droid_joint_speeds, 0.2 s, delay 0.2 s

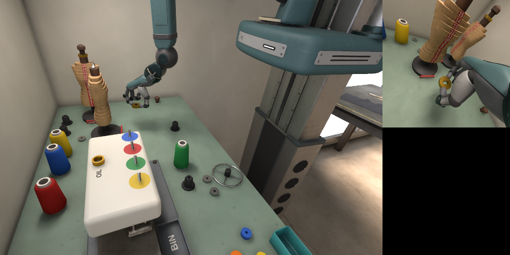R joints 30 62 122 -42 11, 458 -204 112, 7 9 -99, 78 -63 0, 18, tips 17 23 107, 17 68 108, 6 44 67. Torso joints 867. Base. Camera 465 510 478, -27 -79 -54, -96 28 7

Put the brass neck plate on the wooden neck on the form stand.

[-0.11, -0.68, -0.09, 0.79, 0.10, 0.85, 0.000, 0.000, 0.000, 0.000, 0.000, 0.000, 0.000, 0.000, -0.006, 0.000, 0.000, 0.000, 0.00]
